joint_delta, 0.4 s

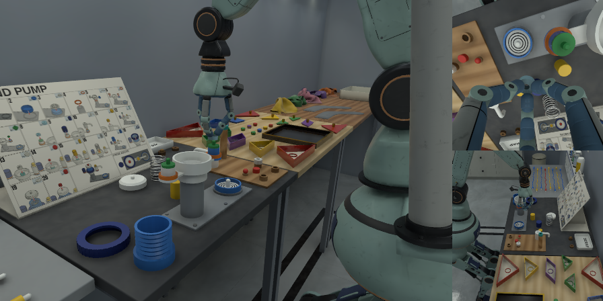R joints -7 7 119 -2 43 -35, 372 46 166, 0 -1 -100, 72 70 -1, 11, tips 0 -14 146, 11 7 145, -12 6 146. Torso joints 213. Base. Camera -79 701 376, 50 -81 -31, -84 -54 4

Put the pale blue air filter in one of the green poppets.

R347478472474559587489t500507497i492495495m509495495 B500500500
